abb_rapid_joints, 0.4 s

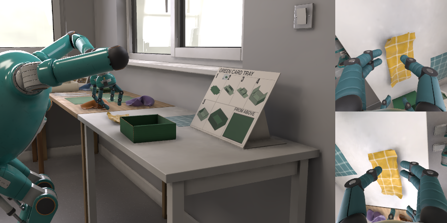R joints 129 58 -74 127 89 -92 -71, 445 -69 93, 26 -2 -97, -95 19 -26, 40, tips 0 -29 146, 12 28 146, -12 28 146. L joints 150 69 -102 131 -88 71 81, 452 109 90, 28 -2 -96, 94 -20 28, 40, tips 0 29 145, 12 -28 146, -12 -28 146. Torso joints 272. Base. Camera 26 -1835 365, 36 92 -17, 93 -37 -1
T_ROB_R: MoveAbsJ [129.4,57.9,-74.0,126.6,89.3,-92.3,-71.4], vmax, fine, tool0;
T_ROB_R: g_MoveTo 40.1;
T_ROB_R: Set_thumb [0.0,-29.0,145.5];
T_ROB_R: Set_index [11.5,28.0,146.5];
T_ROB_R: Set_middle [-11.5,28.3,146.4];
T_ROB_L: MoveAbsJ [150.5,68.7,-101.9,131.5,-87.7,70.8,81.2], vmax, fine, tool0;
T_ROB_L: g_MoveTo 40.4;
T_ROB_L: Set_thumb [0.0,29.3,145.4];
T_ROB_L: Set_index [11.5,-28.1,146.4];
T_ROB_L: Set_middle [-11.5,-28.2,146.4];
Set_torso [271.7];
Set_base [0.0,0.0,0.0];

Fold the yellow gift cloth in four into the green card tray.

T_ROB_R: MoveAbsJ [130.1,56.3,-73.7,114.9,98.3,-92.8,-73.2], vmax, fine, tool0;
T_ROB_R: g_MoveTo 40.3;
T_ROB_R: Set_thumb [0.0,-29.6,145.5];
T_ROB_R: Set_index [11.5,28.1,146.4];
T_ROB_R: Set_middle [-11.5,28.2,146.5];
T_ROB_L: MoveAbsJ [148.0,65.3,-99.6,115.8,-74.9,74.4,57.8], vmax, fine, tool0;
T_ROB_L: g_MoveTo 40.8;
T_ROB_L: Set_thumb [0.0,29.6,145.3];
T_ROB_L: Set_index [11.5,-28.4,146.4];
T_ROB_L: Set_middle [-11.5,-28.3,146.3];
Set_base [0.0,-0.1,0.0];
